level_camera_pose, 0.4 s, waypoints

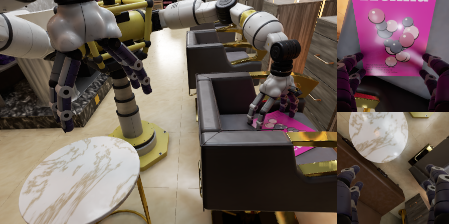R -195 259 491, 0 100 0, 74 0 67, 202, tips 29 -117 235, 29 116 235, -29 116 235, -29 -116 235. L 458 634 864, 0 100 0, -91 0 -40, 184, tips 29 105 235, 29 -105 235, -29 -105 235, -29 105 235. Camera 662, -5 54 84, 100 10 0
R451565373500600500574500567202t500500500i500500500m500500500r500500500 L614659466500600500409500460184t500500500i500500500m500500500r500500500

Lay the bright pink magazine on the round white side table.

L614659466500600500409500459169t500495500i500510500m500510500r500490500
